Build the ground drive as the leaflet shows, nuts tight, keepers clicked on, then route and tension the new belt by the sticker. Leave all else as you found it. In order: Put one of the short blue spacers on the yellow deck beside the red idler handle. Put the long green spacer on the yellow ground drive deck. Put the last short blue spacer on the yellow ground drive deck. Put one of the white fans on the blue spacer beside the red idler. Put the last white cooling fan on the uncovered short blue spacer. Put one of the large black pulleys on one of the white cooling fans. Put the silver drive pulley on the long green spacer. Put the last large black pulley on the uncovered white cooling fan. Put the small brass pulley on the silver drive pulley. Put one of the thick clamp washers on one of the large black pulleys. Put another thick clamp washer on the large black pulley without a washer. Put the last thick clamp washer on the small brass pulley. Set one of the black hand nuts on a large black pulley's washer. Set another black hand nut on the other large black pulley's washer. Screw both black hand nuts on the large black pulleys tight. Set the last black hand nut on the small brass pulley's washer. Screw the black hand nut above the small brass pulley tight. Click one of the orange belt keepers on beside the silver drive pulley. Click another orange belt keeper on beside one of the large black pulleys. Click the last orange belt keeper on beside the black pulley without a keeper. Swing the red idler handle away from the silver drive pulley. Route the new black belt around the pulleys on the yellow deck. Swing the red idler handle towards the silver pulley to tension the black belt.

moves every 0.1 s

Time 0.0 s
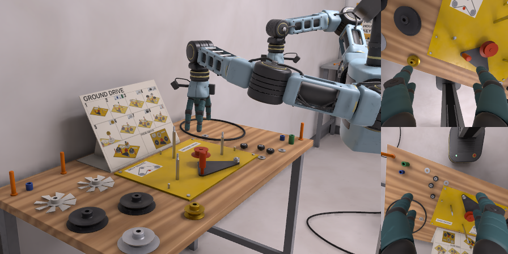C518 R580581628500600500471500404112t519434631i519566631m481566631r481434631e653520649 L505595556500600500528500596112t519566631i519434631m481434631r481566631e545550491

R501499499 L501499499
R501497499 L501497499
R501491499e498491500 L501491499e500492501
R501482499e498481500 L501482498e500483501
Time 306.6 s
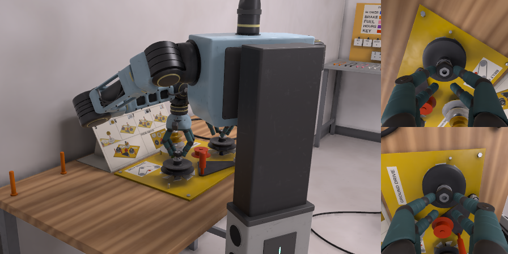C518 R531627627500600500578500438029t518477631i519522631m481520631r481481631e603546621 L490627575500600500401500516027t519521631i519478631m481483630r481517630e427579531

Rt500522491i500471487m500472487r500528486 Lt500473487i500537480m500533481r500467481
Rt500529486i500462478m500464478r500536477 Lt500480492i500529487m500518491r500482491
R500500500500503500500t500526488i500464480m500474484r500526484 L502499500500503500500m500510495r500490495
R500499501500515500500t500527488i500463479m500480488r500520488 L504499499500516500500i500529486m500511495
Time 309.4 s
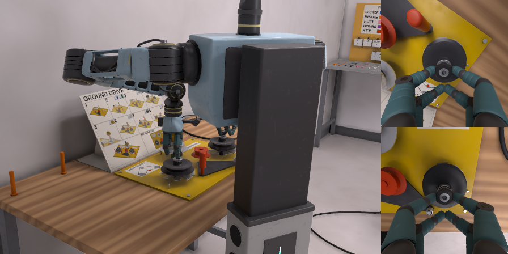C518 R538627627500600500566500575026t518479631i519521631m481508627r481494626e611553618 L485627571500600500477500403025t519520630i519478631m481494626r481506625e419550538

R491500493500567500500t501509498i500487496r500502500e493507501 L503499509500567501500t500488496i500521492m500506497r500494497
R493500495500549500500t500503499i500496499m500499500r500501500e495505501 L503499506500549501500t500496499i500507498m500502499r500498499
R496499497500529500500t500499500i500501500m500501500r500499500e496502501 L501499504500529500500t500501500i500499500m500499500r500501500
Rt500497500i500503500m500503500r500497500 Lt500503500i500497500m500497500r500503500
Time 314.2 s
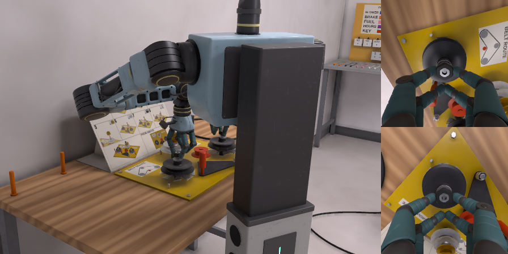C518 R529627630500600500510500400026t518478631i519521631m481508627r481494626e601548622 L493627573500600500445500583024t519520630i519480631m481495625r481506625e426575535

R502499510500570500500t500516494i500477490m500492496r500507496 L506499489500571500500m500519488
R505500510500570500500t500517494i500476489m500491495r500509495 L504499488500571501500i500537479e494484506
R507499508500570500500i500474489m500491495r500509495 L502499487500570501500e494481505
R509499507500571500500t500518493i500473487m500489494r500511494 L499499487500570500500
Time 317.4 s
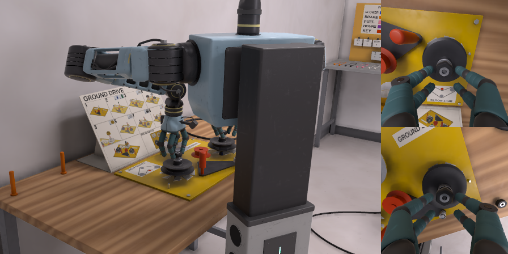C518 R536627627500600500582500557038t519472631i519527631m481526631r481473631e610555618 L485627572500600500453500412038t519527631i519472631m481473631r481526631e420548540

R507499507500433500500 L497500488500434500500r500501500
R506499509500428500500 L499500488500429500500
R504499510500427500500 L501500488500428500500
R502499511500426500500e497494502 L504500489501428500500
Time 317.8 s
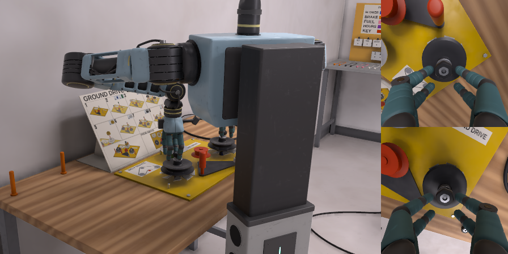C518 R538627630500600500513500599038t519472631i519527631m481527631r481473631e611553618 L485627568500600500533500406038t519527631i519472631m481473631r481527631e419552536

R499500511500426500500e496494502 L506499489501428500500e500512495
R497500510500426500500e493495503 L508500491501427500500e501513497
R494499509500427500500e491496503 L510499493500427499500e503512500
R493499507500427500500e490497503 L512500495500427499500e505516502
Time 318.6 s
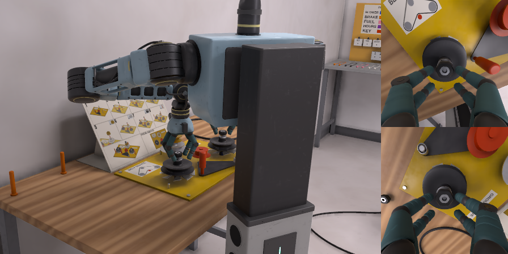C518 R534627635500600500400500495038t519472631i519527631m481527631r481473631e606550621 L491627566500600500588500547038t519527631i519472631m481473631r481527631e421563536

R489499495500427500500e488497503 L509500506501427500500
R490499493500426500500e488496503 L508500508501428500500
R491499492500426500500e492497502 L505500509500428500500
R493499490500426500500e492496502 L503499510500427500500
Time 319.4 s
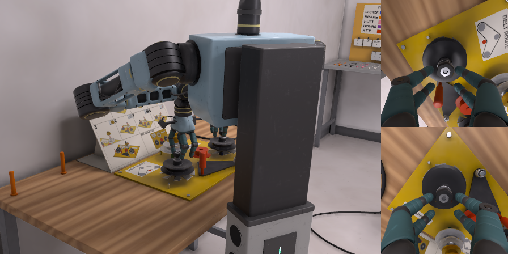C518 R529627629500600500522500403038t519472631i519527631m481527631r481473631e601548622 L493627573500600500440500580038t519527631i519472631m481473631r481527631e426575535

R505499489500431500500t500504500i500495500m500495500r500504500e502495500 L492499507500432500500t500497499i500506499m500506499r500494499
R506500491500439500500 L492500504500440500500t500485496i500522493m500523493r500477493
R505500494500455500500t500504500i500495500r500504500 L494500502500456500500t500494499i500510498m500510498r500490498
R503500496500474500500t500504500i500495500m500495500r500504500 L496500500501475500500t500502501i500497501m500496501r500504501
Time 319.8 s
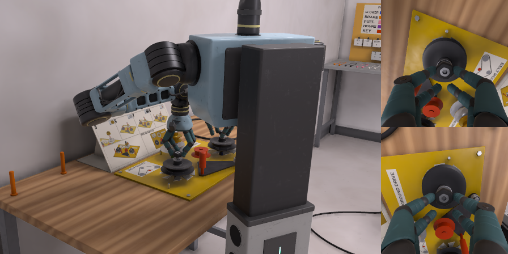C518 R531627627500600500578500437030t519476631i519522631m481522631r481477631e603546622 L490627575500600500404500527027t519522630i519479630m481487628r481513628e427579532

Rt500504500r500504500 L499500500501489500500t500503502i500495502
Rt500505499i500490498m500491498r500509498 L500500499t500503502
Rt500520492i500469485m500471486r500529486 Lt500501501i500498501
Rt500532483i500454468m500457469r500543470
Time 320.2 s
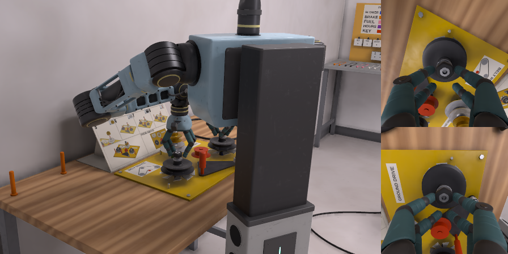C518 R531627627500600500581500442026t519478631i519520631m481511628r481487628e603546622 L490627575500600501402500522034t519525632i519475631m481476631r481523631e427579532

Rt500534480i500452462m500462468r500538469 Lt500499499i500500499
Rt500533482i500453466m500471477r500529478
R501498500500502500500t500530485i500456470m500474481r500526482
R500498502500515500500t500529486i500456471m500475482r500526483 L501499501
R498499504500530500500t500528487i500457473m500475483r500525484 Lt500495500i500504500m500504500r500496500
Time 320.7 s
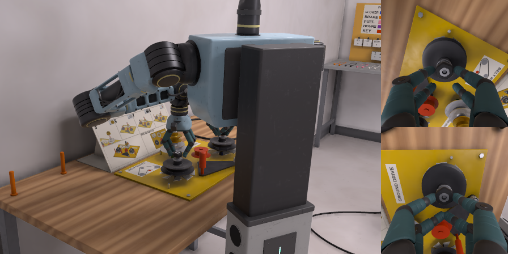C518 R531627626500600500580500440024t518480629i519520631m481504625r481495625e603547622 L490627575500600501402500522033t519524631i519475630m481476631r481524631e427579532

R496499506501547500500i500458473m500476483r500524484 L501500501
R496499508501559500500t500527488i500459475m500477485r500523485e494501501 L501500500m500504500r500496500
R498499510501566500500t500526489i500461477m500479486r500521486 Lt500494498i500509498m500509498r500491498
R500499511500569500500t501525490i500462479m500480487r500520488 L502500500500503500500t500480491i500531486m500529486r500471486
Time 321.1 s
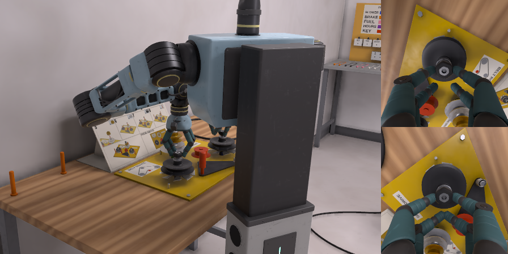C518 R529628629500600500529500404024t518479630i519520631m481505626r481495626e601548622 L490627575500600501402500522028t519521631i519477631m481481631r481519631e427579532

R502499511500570500500t501524490i500463480m500481488r500519488 L504500499500514500500t500468482i500546470m500543470r500457470
R504499510500570500500t501523491i500464481m500482489r500518490 L506500498500529500500t500468482i500546469m500536473
R507499509501570500500t500522491i500466482m500483490r500516490e504502499 L508499496500545500500t500471485i500543473m500525482r500475482
R509499508501570500500t500521492i500467483m500485491r500515491e505500499 L509499494500557501500t500474488i500540477m500522486r500478486
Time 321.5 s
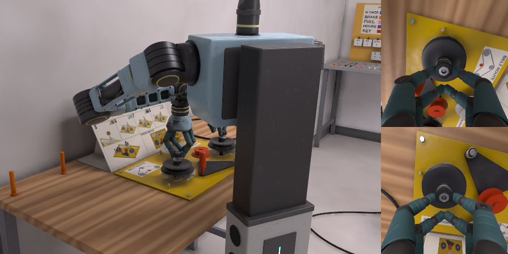C518 R529628633500600500450500414024t518479630i519520631m481505626r481494626e602549621 L491627575500600500412500548024t519519630i519479630m481495625r481505625e427578533

R510499506500570500500t500520492i500468484m500486492r500514492 L509499492500563501500t500476489i500538479m500519488r500481488
R511499504500570500500t501520493i500469485 L507499490500565501500t500477491i500536482m500518490r500482490
R512499501500570500500r500513493 L505499489500566500500t500479491i500534483m500516491r500484491e495484507
R513499499500570500500t501519493m500487492 L503499488500566500500t500480492i500532485m500515492r500485492e494483506
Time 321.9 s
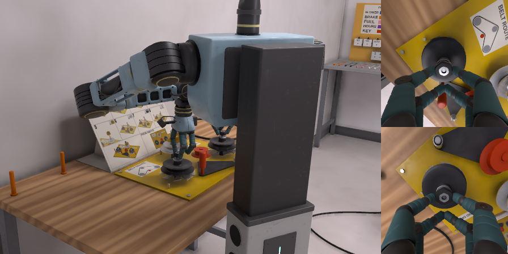C518 R533627636500600500403500478025t518479630i519520631m481505626r481494626e605550621 L494627572500600500470500595024t519519630i519478630m481495626r481505626e426573536

R512499496500570500500t500519493i500470486m500487493r500512493 L501499488500566500500t500481493i500530487m500513494r500487494
R512499494499570500500t500518494i500471487m500489494r500511494e511501497 L499500488500566500500t499483493i500528488m500511494r500489494
R510499492499570500500t500517494i500472487e510501497 L496500489500567500500t499484494i500526489m500509495r500491495
R509499490499570500500i500473488m500490495r500510495e509502497 L494500490500567500500t500486496i500524491m500507497r500493497
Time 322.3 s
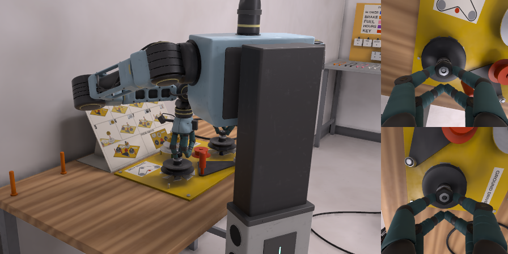C518 R537628635500600500417500556025t518479630i519520631m481505626r481494626e609551620 L493628568500600500546500589025t518519630i519478631m481494626r481505626e424568537

R507499489500570500500t500515495m500491496r500508496e508503497 L492499491500567500500t500487496i500522492m500505497r500495497
R505499488500569500500i499474489m500492496e504504498 L491499493500566500500t500484495i500527489m500510495r500490495
R502499487500569500500t500514495i499475489r500507496e504505498 L490500495500566500500t500472487i500542475m500525483r500475483
R500499487499569500500i499476490m500493496r500506497e501504499 L489500497500566500500t500465479i500551461m500534471r500466471
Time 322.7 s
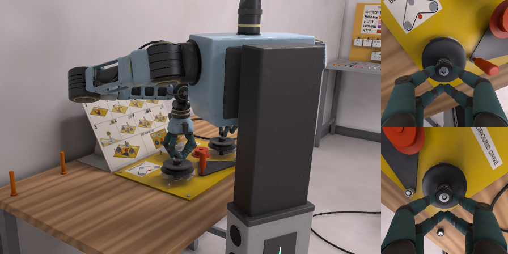C518 R539628631500600501484499599025t518479630i519521631m481506626r481494626e611552619 L491627566500600500595500530024t518519631i519478631m481495626r481505626e421562536

R498499487499570500500t501513496m500494497 L489500499500566500500t500464478i500551460m500534470r500467470
R496499488500566500500t501510497i499482494m500495498r500504498 L489500501500566500500t500464478i500552459m500534469r500466469
R496499491500549500500t500504499i500494498m500498499r500502499 L489500504500567500500
R497499495500528500500t500499500i500501500m500501500r500499500 L490499506500565500500
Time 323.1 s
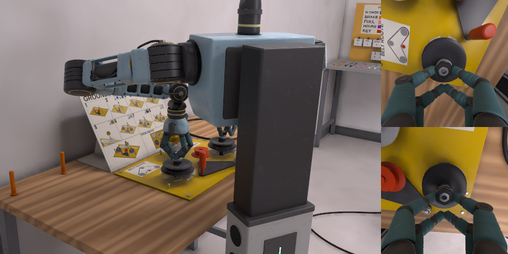C518 R538628628500600500551500586026t518479630i519521631m481506627r481493626e611554618 L488628566500600500593500463023t518518630i519479631m481495626r481504626e419557535

R498499498500512500500t499497500i500503500m500503500r500497500 L492499506501555500500
Rt500495500i500504500m500505500r500495500 L495499506501545500500
R500500499t500493500i500505500m500515503r500487503 L496500506500541501500
Rt501496500m500516503r500485503 L497499507500542501500
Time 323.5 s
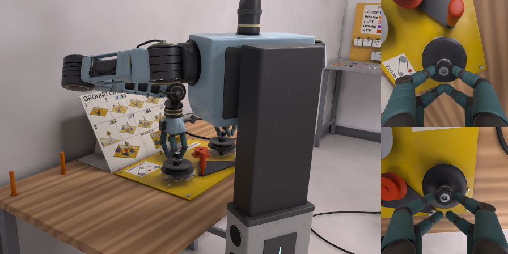C518 R537627627501600500565500576036t518474631i519526632m481512627r481488627e611554618 L485628568500600500547500411023t519518630i519479631m481495626r481504626e418554535

Rt501500500i500502499m500514503r500487503 L498499507500541500500e502490507
Rm500509502r500491502 L499499507500535500500
L500499505500523500500
Rr500497501
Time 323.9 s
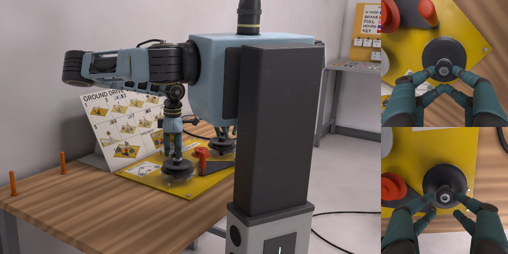C518 R537627627501600500565500576038t519473631i519527631m481525631r481475630e611554618 L484628570500600500507500400023t519519630i519479631m481495626r481504626e419551537

hold
hold
L501499501501501500500
Rt500499500m500501500
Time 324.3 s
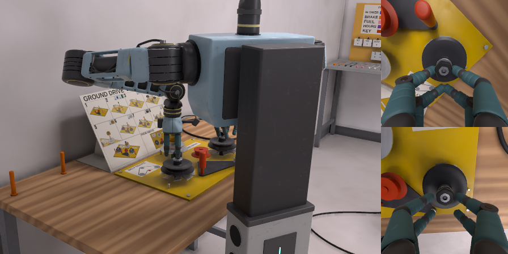C518 R537627627501600500565500576038t519473631i519527631m481526631r481474631e611554618 L484628570500600500503500400023t520518630i519479631m481495626r481504626e419551537

hold
hold
R502500501500488501500 Lt499480492i500531485m500520487r500480487
R503500503500474501500 Lt499500500i500501500m500499500r500499500
R504500506500460500500e500494501 Lt500502500i500498500m500498500r500502500
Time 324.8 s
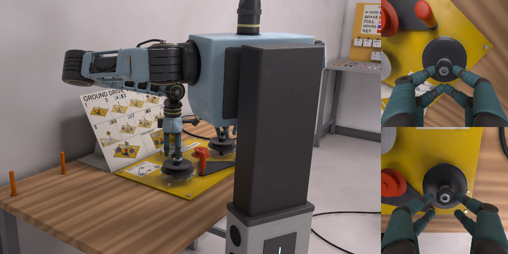C518 R538628628500600500555500584039t519473631i519527631m481527631r481474631e611554618 L484627570500600500503500400025t520520631i519479631m481494626r481505626e419551537

R503499507500451500500 Lt500503500i500496500m500496500r500504500
R502499508500445500500 L500500500t500505500i500493500m500489502r500512502
R501499508500444500500t500503500i500497500m500498500r500502500 Lt499506500m500486503r500515503
R500499507500449500500t500509498i500486497m500486496r500514496 Lt499505500i500499500m500486503r500514503
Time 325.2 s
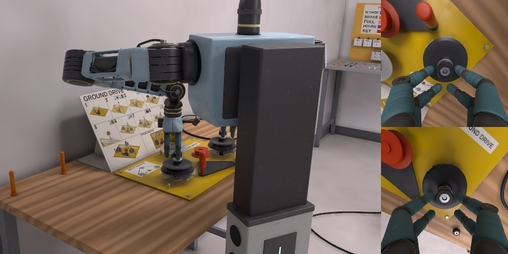C518 R539628631500600500497500600038t519473631i519527631m481527631r481474631e611552618 L484627570500600501503501400037t520526631i519473631m481485628r481515628e419551537

R499499506500457500500t500502500i500497500m500498500r500502500 Lt499500500m500490502r500510502
R499499504501472500500t500513497i500480494m500480494r500520494 Lm500494502r500506502
Rt500498502i500503502m500505502r500495502 Lr500504501
Rt500497502 Lm500498501
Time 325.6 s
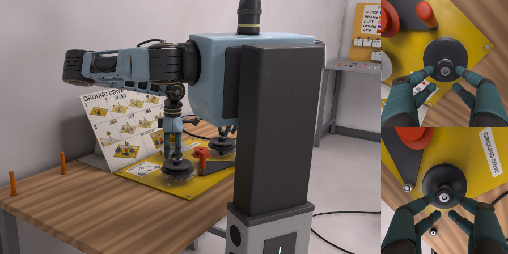C518 R538627633500600500459500591027t519478630i519522630m481514628r481486628e611552619 L484627570500600501503501400036t519526631i519474631m481475631r481524631e419551537

R500500498500499500500t499496501i500504501
R500500499i500503500 Lm500499500
Rt500500499i500501499
hold
Ri500499500
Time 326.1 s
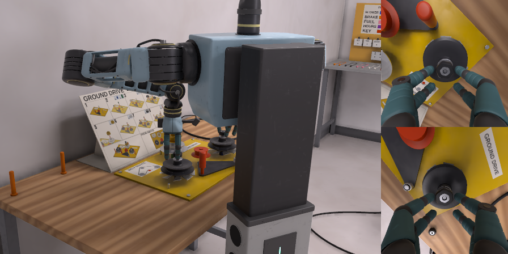C518 R538628633500600500458500591034t519475631i519525631m481524631r481476631e611552619 L484627570500600501503501400036t519526631i519474631m481474631r481526631e419551537

Rt500505500i500490500m500495500r500505500
Rt500504500
Rt500504500i500495500m500495500r500505500
Rt500499500i500501499m500495500r500505500
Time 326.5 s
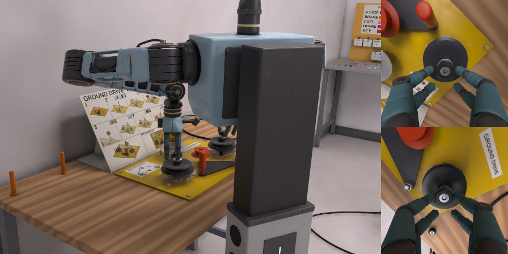C518 R538627633500600500458500591028t519477631i519522632m481520631r481481631e611552619 L484627570500600501503501400036t519526631i519474631m481474631r481526631e419551537

Rt500507498i500487496m500490497r500510497
Rt500522491i500465483m500470484r500530484
Rt500534482i500451466m500457468r500543468
Rt500536478i500449458m500462466r500538466
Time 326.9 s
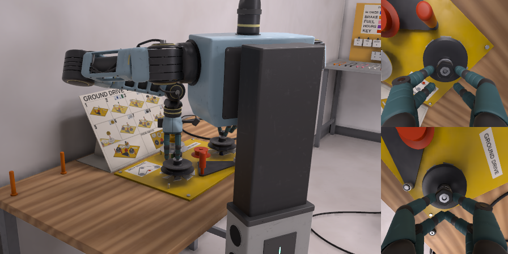C518 R538628633500600500459500591024t519480630i519520631m481505626r481496626e611552619 L484627570500600501503501400036t519526631i519474631m481474631r481526631e419551537

Rt500536478i500448458m500466470r500534469
Rt500536479
R500499498500505500500
R501499496500514500500e498497501
R501499495500525500500
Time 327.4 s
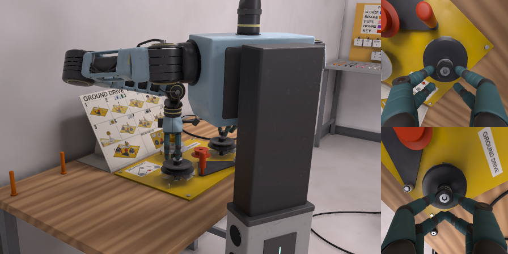C518 R538628632500600500464500593024t519480630i519520631m481505626r481496626e611552619 L484627570500600501503501400036t519526631i519474631m481474631r481526631e419551537

R501499493500534500500
R501499492499540500500
R500499492499543500500
R500499492499541500500
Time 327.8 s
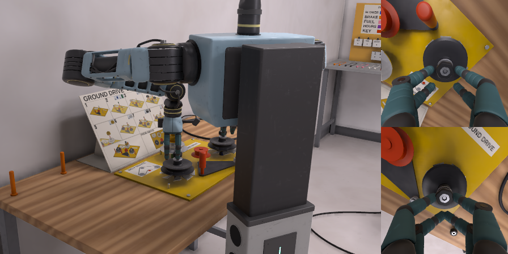C518 R538628630500600500507500600023t518480630i519520631m481505626r481496626e611552618 L484627570500600501503501400036t519526631i519474631m481474631r481526631e419551537

R499499493500536500500
R499499494500527500500
R499499496500516500500
hold
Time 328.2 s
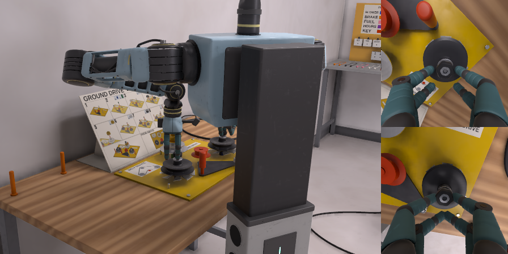C518 R538628629500600500539500592023t518480630i519520631m481505626r481496626e611554618 L484627570500600501503501400036t519526631i519474631m481474631r481526631e419551537

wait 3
Rt501519492i500468484m500480487r500520487
Rt500499500i500499500m500499500r500499500
Rt500498500i500502500m500502500r500498500
Rt500496500i500504500m500504500r500496500
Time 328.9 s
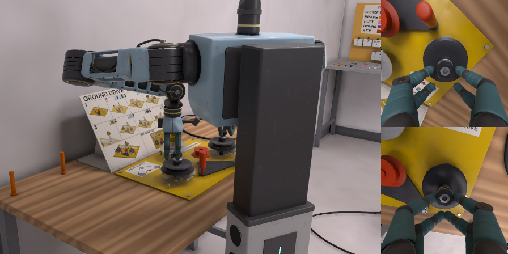C518 R538628629500600500541500591028t518479630i519523632m481506626r481493627e611554618 L484627570500600501503501400036t519526631i519474631m481474631r481526631e419551537

Rt500494501i500504500m500511502r500489502
Rt501494501i500503499m500514503r500486503
Rt501499501m500514504r500486504
Rm500510503r500490503
